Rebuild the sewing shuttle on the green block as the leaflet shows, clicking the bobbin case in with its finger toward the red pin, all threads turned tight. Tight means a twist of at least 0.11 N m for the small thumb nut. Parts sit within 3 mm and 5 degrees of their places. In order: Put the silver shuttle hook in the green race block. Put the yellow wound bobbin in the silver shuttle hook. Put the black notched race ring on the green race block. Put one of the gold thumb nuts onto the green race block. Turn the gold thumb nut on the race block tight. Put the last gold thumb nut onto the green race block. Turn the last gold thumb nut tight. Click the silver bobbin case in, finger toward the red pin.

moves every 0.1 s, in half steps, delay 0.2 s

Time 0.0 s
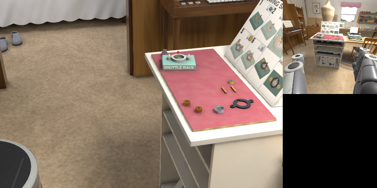C531 R364632508594518528528500404152t500408676i530590678m500590678r470590678e323526510

hold
B503500500
B510500500
B520500500
B530500500
B539500501
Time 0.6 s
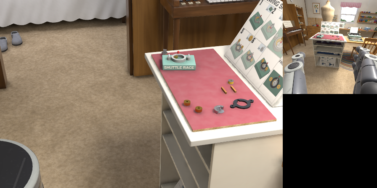C531 R367631508595517528528500404152t500408676i530590678m500590678r470590678e325526510

B546500501
B553500500
B559500500
B563500501
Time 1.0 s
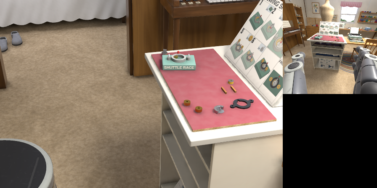C531 R386632508594518528528500404152t500408676i530590678m500590678r470590678e342526511

B565500501
B566500501
B565500500
B563500500
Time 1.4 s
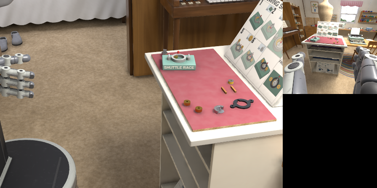C531 R415632509594518528528500404152t500408676i530590678m500590678r470590678e370526511

B561500501
B555500501
B548500501
B541500500
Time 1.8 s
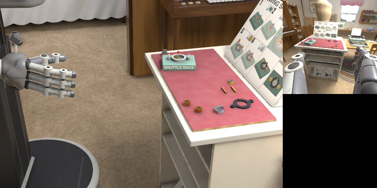C531 R443632509594518528529500404152t500408676i530590678m500590678r470590678e398526512

B532500500
B523500500
B513500500
hold
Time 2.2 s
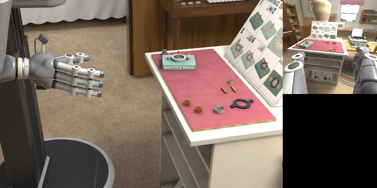C531 R460632510594518528529500404152t500408676i530590678m500590678r470590678e417526512

hold
B500500500
Ri500504498r500504498
Ri500515493r500515493
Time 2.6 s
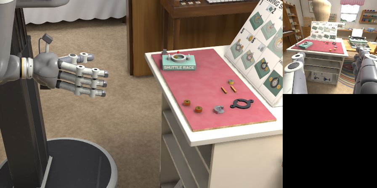C531 R461632510594518528529500404152t500408676i530590678m500590678r470590678e420526512

Ri500524487r500524487
Ri500527483r500527483
Ri500520485r500520485
hold
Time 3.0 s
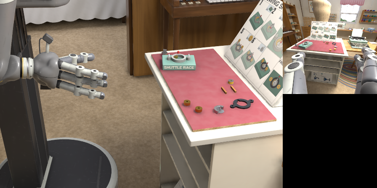C531 R462632510594518528529500404152t500408676i530609669m500590678r470609669e420526512

hold
hold
R520502502497500503500t500503500m500498500
R542506505494498506500t500511500i500501500m500489500r500501500
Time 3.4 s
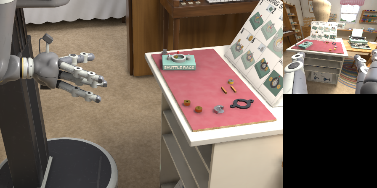C531 R462632510594518528529500404152t500407676i530624657m500590678r470624657e420526512

R561508507486496509500t500512500m500488500
R572508508474494511500t500510499m500490499
R579508510463490510500t500508499m500490499
R580508512455486511500t500507500m500489500e596470548
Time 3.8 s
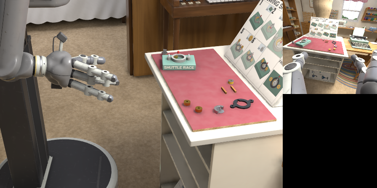C531 R472633511593525528531493405137t500418676i530626656m500579679r470626656e428524514

R576510508451482510500t500506500m500488500e598470556
R575508509448478509500t500507500m500488500
R568508509446474507500t500507500m500488500
R566506508444472508500t500508500m500488500
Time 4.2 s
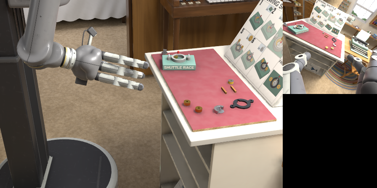C531 R489636513587541528544464418115t500426676i530625657m500565678r470625657e448517524

R563506507446470507500t500508499m500488500
R561508507447466507500t500509500m500488496
R559508508447464507500t500509499m500488490e570494578
R558508508448462509500t500510500m500487483
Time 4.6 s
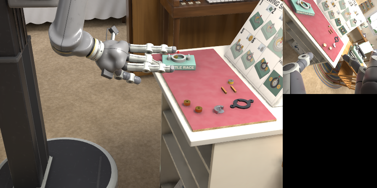C531 R503638515578556527562438452091t500435676i530625657m500550678r470625657e465512538

R558510508450458508500t500510500m500488487
R554510505452456507500t500510500m500489492
R554510503454454509500t500512493m500497498
R555510507456452508500t500512488m500495499
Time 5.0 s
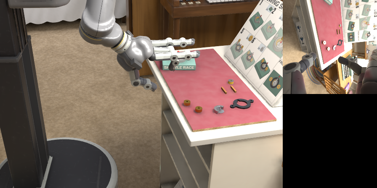C531 R516640516566570525573431501064t500446676i530625657m500533661r470625657e479512555

R553512508457450510500t500512485
R552512506459450509500t500512488m500497500e544528570
R552512506463448510500t500509493e540534565
R551516508466446511500t500507497e536538558
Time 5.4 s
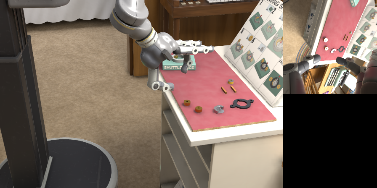C531 R528643517552582522566444550042t500462663i530625657m500527660r470625657e489515570

R551518507468446511500t500496504m500497499e531540551
R551518507470444512500t500500502i500497503m500488495r500497503e530544545
R552520506473444513500t500503499i500499500m500501500r500499500e527550537
R552524506477444514500t500505498i500500499m500504502r500500499e524556528
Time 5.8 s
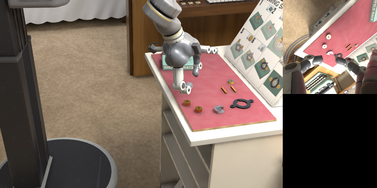C531 R539647519536591519540466585035t500467660i530625657m500525659r470625657e497524582

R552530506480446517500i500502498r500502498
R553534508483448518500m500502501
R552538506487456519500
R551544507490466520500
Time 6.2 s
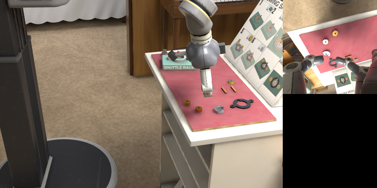C531 R550653520516597515501484599032t500471658i530625657m500526660r470625657e502536588

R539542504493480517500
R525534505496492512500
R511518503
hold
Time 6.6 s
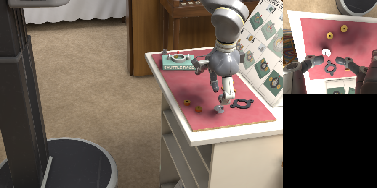C531 R560662521499599511481489597032t500471658i530625657m500526660r470625657e504552585

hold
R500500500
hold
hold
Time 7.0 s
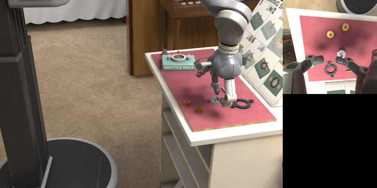C531 R561664521498599510480490598032t500471658i530625657m500526660r470625657e504555584

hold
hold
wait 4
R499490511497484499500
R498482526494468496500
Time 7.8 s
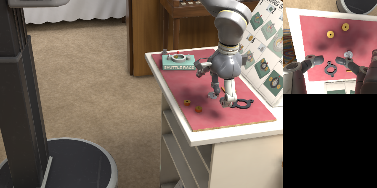C531 R561664521498599510480490598032t500471658i530625657m500526660r470625657e504555584

R495484544494450494500
R493492555494434496500
R492500559498430501500
R493506561502434506500
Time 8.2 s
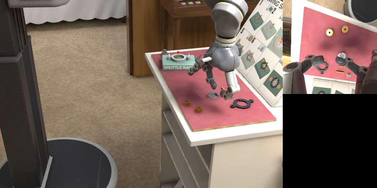C531 R560661528499600506451494587032t500471658i530625657m500526660r470625657e505551593

R494514552503450508500
R496520539503468508500
R496514520502484506500
hold
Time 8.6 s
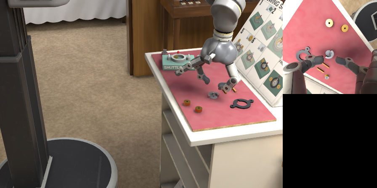C531 R558663540493600505419492558032t500471658i530625657m500526660r470625657e505550604

R500498500
hold
hold
hold
hold
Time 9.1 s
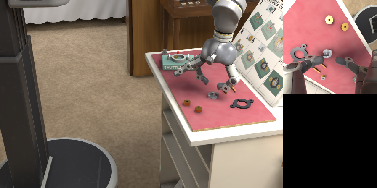C531 R558664542491599506417490554032t500471658i530625657m500526660r470625657e505551605

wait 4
R498516501500502500500
R498530501500504500500
R500536500
R500532500500502500500
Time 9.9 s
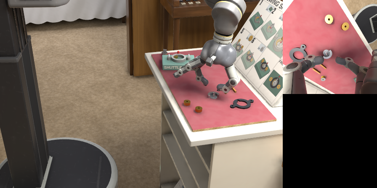C531 R558666542491599506417490555032t500471658i530625657m500526660r470625657e506552605

R500524500
R500516500
hold
hold
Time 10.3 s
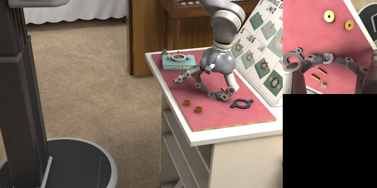C531 R558673542491599506418489556032t500471658i530625657m500526660r470625657e506557603

hold
Rt500506500m500495500
hold
Rm500495500
Rt500503500m500495500
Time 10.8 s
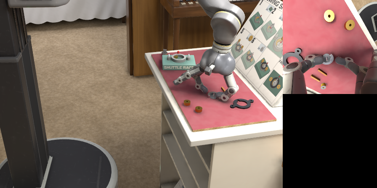C531 R558673542491599506418490556030t500472658i530625657m500525660r470625657e506557603

Rt500503500m500495500
Rm500495500
Rt500500499m500498499
Rt500501498i500496503m500495497r500496503
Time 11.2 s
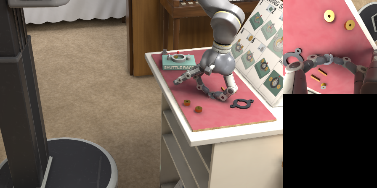C531 R558673542491599506418490556019t500477659i530625657m500519661r470625657e506557603

R500502500i500493506r500493506
Rt500503498i500493506m500495498r500493506
Ri500494505r500494505
Ri500493505r500493505
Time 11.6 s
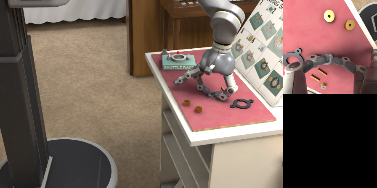C531 R558673542491599506418490556017t500477658i530621660m500517659r470621660e506557603

Rt500503499i500494504r500494504
R500498500
R500494500
R500486500i500498501r500498501
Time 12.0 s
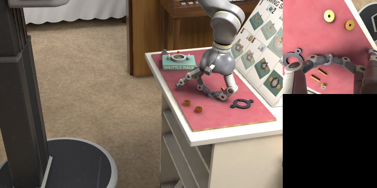C531 R558673542491599506418489556016t500477657i530613666m500517659r470613666e506557603

R500474500t500504499i500497502m500494498r500497502
R500476500i500495503m500493497r500495503
R500488500t500505498i500494504m500492496r500494504
R500498500t500506498i500493504m500491496r500493504
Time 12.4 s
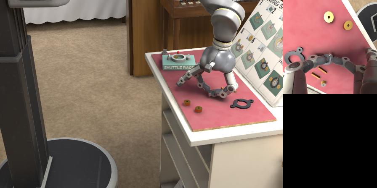C531 R558670542491599506418490556016t500478657i530610668m500517660r470610668e506555604

Ri500493504m500490495r500493504
Rt500506497i500493504r500493504
R499486503500502500500i500494503m500489494r500494503
R498460507499508498500e495474525
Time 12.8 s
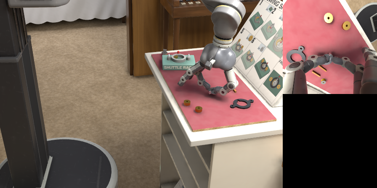C531 R558668542491599506418490556016t500478658i530603672m500517661r470603672e506554604

R495442516494516489500i500496502r500496502
R490444528491524478500
R487450536487532468500
R482460542488538464500
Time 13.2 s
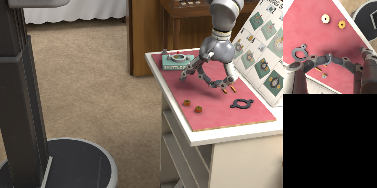C531 R557661544496600505422494562016t500478658i530597675m500517660r470597675e505548610

R481466546491542461500
R479470551500548460500
R474474561508556461500e454438564
R471478573520564470500
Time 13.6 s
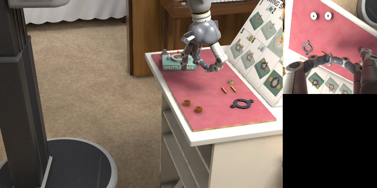C531 R555652553523597494444518581016t500478658i530595676m500517660r470595676e497532630

R473482583530570482500
R472490587538572487500
R473498585539568496500
R478504575535558505500e474440473
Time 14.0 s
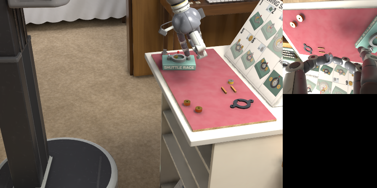C531 R549646569541591490495513599016t500478658i530595676m500517660r470595676e487517641

R482506567531552511500
R487508555524544515500
R489508544517532520500
R492510534513524521500
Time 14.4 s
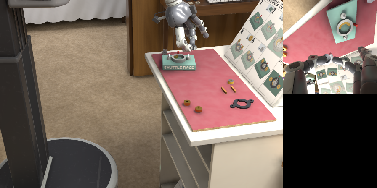C531 R543647586537593495542488590016t500478658i530595676m500517660r470595676e480504637

R494510532513524521500
R492514534509524522500e506532538
R491520537506524525500e508552556
R490524541505526528500e509562560
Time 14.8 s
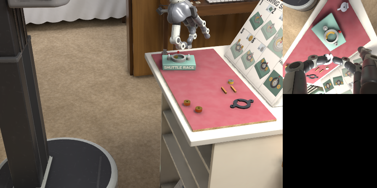C531 R541649595522597499563486577016t500478658i530595676m500517660r470595676e480504637

R490534539504520524500e511558545
R490542535501512516500
R493532523501508508500
hold
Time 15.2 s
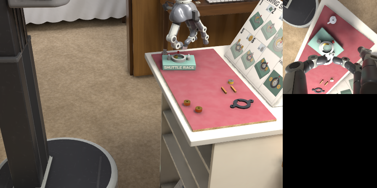C531 R538655604503600500577497564016t500478658i530595676m500517660r470595676e482516648

hold
hold
hold
hold
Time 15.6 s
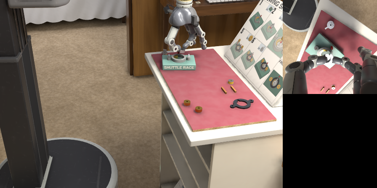C531 R537659607500600500579500561016t500478658i530595676m500517660r470595676e483520650

hold
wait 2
R496506493
R489512487
R492514490
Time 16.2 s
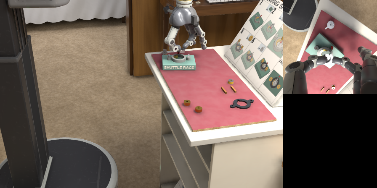C531 R537659607500600500579500561016t500478658i530595676m500517660r470595676e483520650

R499514498499500498500
R500514500
R500512500
R500508500
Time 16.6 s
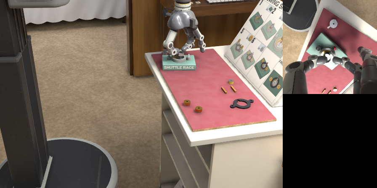C531 R536662605500600500579500561016t500478658i530595676m500517660r470595676e484521649

R500506500
R502504499
R503502501
R503502501
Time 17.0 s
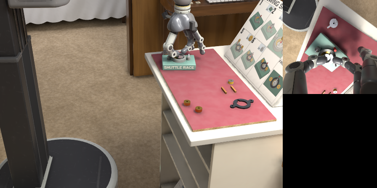C531 R536664605500600500579500561016t500478658i530595676m500517660r470595676e485522649

R503502501
R501504502
R500504500
R500504500
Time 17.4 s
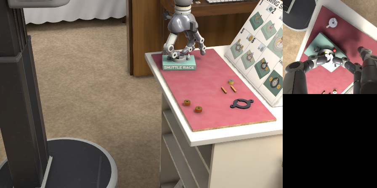C531 R537664605500600500579500561016t500478658i530595676m500517660r470595676e485523649

R500506500
hold
hold
R500500500
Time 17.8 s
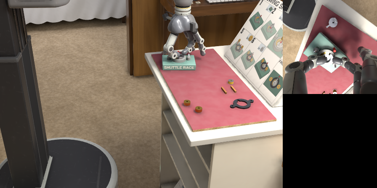C531 R537665605501600500579499561016t500478658i530595676m500517660r470595676e485524649

hold
hold
hold
Rt500505498m500491495
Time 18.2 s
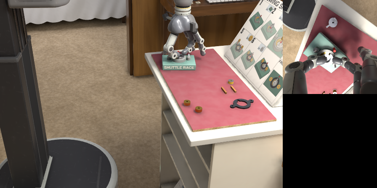C531 R537665605501600500579499561016t500478658i530595676m500517660r470595676e485523649

Rt500502499m500496498
Rt500499500m500501500
Rt500498500m500502500
Rt500497500m500504500
Rt500496500m500504500
Rm500504500
Rt500499500
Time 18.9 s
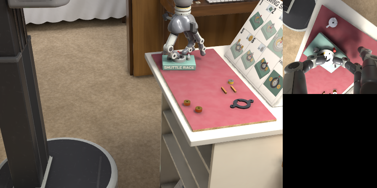C531 R537665605501600500579500561019t500476658i530595676m500518660r470595676e485524649

hold
hold
R500474500t500498500i500504498m500503500r500504498
R501446497499498498500i500516491m500504501r500516491
R507432489499482490500t500499500i500517491r500520489
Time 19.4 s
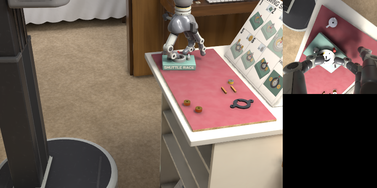C531 R537665605501600500579500561025t500473658i530595676m500522659r470595676e485524649

R517432482498466480500i500516490r500519488
R521452480496464476500i500515489r500514490e479438467
R518474479494468477500i500512491r500506495
R517484482492472477500i500508493r500508493
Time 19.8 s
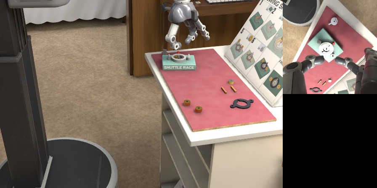C531 R539652603509600500570494572030t500472658i530612667m500525660r470616665e480512648

R517488482491470478500i500503497r500505496e494478481
R518490479487466479500i500502498r500504496e497500505
R522492476485466480500i500503497e497520530
R526492477483462480500e502536544
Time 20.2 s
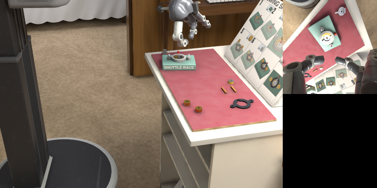C531 R543647599526596499549487586030t500472658i530621660m500526660r470623659e478504641

R539494464473444483500i500505496e513550540
R553494451465426488500i500503497
R560502445459420497500i500504496
R563510443458422501500i500502498
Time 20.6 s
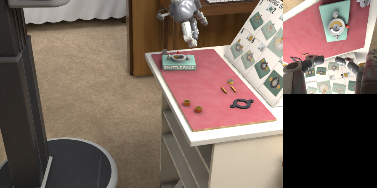C531 R550645593540591497516497599030t500472658i530621660m500526660r470624657e479511648

R562518446464424512500
R561522448470428525500
R556526452482440533500
R546530460491454537500
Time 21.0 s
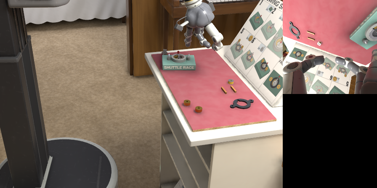C531 R564647580540591495455524586030t500472658i530625657m500526660r470625657e488526647

R537532467497464535500
R533536472500472532500
R529542474502478527500
R524550477504486518500
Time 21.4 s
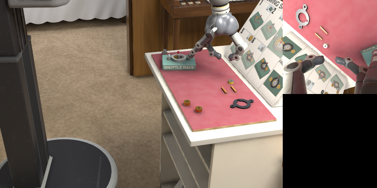C531 R574654571515599498420513559030t500472658i530625657m500526660r470625657e499541632

R518546484503494508500
R511524494
hold
hold
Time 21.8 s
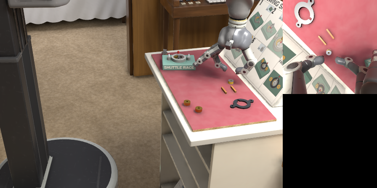C531 R579664566499600500413499549030t500472658i530625657m500526660r470625657e505555617

R500500500500500500500
hold
hold
hold
